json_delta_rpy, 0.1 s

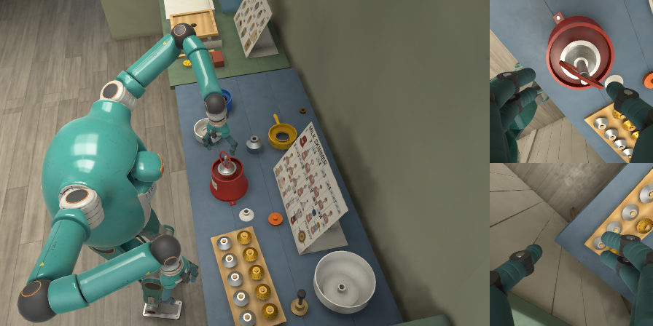R 322 -416 325, 0 1 -100, 50 87 1, 64, tips 0 -41 145, 12 40 147, -12 40 147. L 379 181 235, 0 0 -100, 93 -37 0, 76, tips 0 47 145, 12 -46 147, -12 -46 147. Base. Camera 568 -881 1470, -6 63 -78, 100 5 -4

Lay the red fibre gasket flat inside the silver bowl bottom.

{"right": {"grip": 0.51}, "left": {"position": {"x": -0.1, "y": 0.1, "z": -15.5}, "grip": 0.60}}
